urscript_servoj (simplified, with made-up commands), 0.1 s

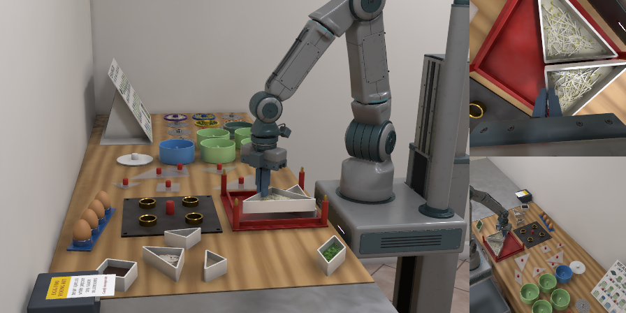R joints -45 9 -33 137 7 36 141, 371 72 73, 0 -1 -100, -71 71 -1, 3. Torso joints 458. Base. Camera 672 1470 609, -15 -94 -30, -99 15 2
servoj([-0.7767, 0.1501, -0.5780, 2.3974, 0.1296, 0.6213, 2.4534])
rq_move(248)
set_torso([0.458])
set_base([0.000, 0.000, 0.0000])

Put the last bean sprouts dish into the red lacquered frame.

servoj([-0.7679, 0.1629, -0.5731, 2.4002, 0.1480, 0.6100, 2.4345])
rq_move(255)
